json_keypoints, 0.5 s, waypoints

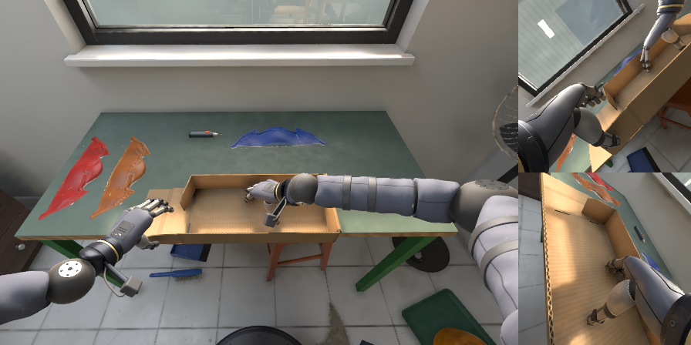R 498 -10 795, 3 2 -100, 64 76 3, 96, tips 15 -10 123, 21 106 124, 4 103 125, -13 107 122, -28 104 102. L 412 255 859, 44 -16 -88, -83 30 -47, 78, tips 15 0 124, 21 -93 125, 4 -93 125, -12 -94 122, -28 -95 107. Base. Head 0 50. Camera 124 0 1420, 64 0 -77, 0 -100 0
{"right": {"points": [495.3, -12.3, 915.3, 461.1, -54.0, 793.4, 535.7, 34.7, 797.3], "thumb": [15.1, -10.4, 123.3], "index": [20.9, 106.1, 123.9], "middle": [3.9, 103.1, 125.5], "ring": [-12.6, 106.6, 121.7], "little": [-28.0, 104.5, 102.2]}, "left": {"points": [359.0, 274.3, 965.3, 371.4, 269.8, 836.3, 452.8, 240.2, 882.5], "thumb": [15.5, 0.2, 124.4], "index": [21.0, -92.9, 125.4], "middle": [4.1, -93.1, 125.4], "ring": [-12.5, -94.2, 121.6], "little": [-28.0, -95.0, 107.1]}, "base": [0.0, 0.0, 0.000], "head": [-0.002, 0.874]}

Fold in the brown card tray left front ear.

{"right": {"points": [496.4, -14.6, 900.8, 462.3, -54.4, 780.7, 530.4, 25.5, 780.8], "thumb": [17.2, -0.8, 125.5], "index": [20.9, 106.8, 124.2], "middle": [3.8, 93.6, 127.5], "ring": [-12.6, 106.2, 121.4], "little": [-28.0, 104.6, 102.3]}, "left": {"points": [433.2, 242.2, 968.3, 445.5, 237.8, 839.4, 526.4, 208.3, 885.0], "thumb": [14.6, -0.8, 124.3], "index": [21.0, -93.0, 125.4], "middle": [4.1, -93.0, 125.4], "ring": [-12.6, -94.5, 121.6], "little": [-28.1, -95.6, 107.1]}, "base": [-0.1, 0.0, 0.000]}
